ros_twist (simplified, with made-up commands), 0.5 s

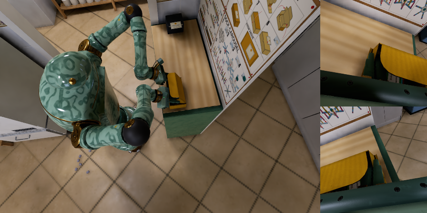R 549 -77 105, 81 -7 -58, -12 -99 -5, 2. L 549 80 105, 82 5 -57, 10 -99 5, 2. Base. Camera 469 -402 911, -2 35 -93, 99 -12 -7

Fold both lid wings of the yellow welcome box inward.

right_twist: {linear: {x: -0.011, y: -0.012, z: -0.021}, angular: {x: -0.15, y: 0.00, z: 0.34}}
right_gripper: {position: 0.004}
left_twist: {linear: {x: -0.013, y: 0.013, z: -0.020}, angular: {x: 0.16, y: 0.00, z: -0.33}}
left_gripper: {position: 0.004}
cmd_vel: {linear: {x: 0.000, y: 0.000}, angular: {z: 0.000}}
